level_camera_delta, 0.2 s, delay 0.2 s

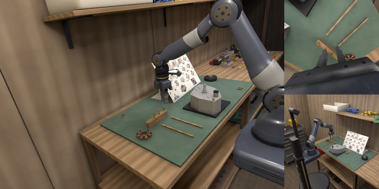R 66 435 889, 1 100 0, 29 0 -96, 30. Base. Camera 581, -5 40 92, 99 13 0

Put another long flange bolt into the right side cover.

R438526498500499501500 B500500500
